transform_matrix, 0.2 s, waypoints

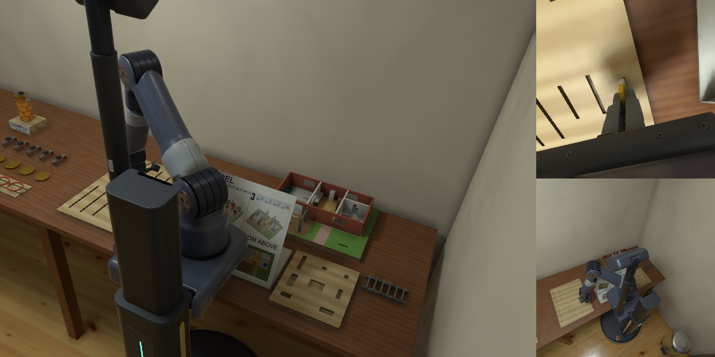R 210 354 43, 0 0 -100, 2 -100 0, 5. Base. Camera -732 -497 1062, 76 30 -57, 42 -90 8
matrix: 1.000 0.016 -0.002 0.210 0.016 -1.000 -0.003 0.354 -0.002 0.003 -1.000 0.043; gripper: 0.005
base: 0.000 0.000 0.000

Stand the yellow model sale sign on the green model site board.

matrix: 1.000 -0.002 -0.003 0.219 -0.002 -1.000 -0.005 0.355 -0.003 0.005 -1.000 0.074; gripper: 0.000
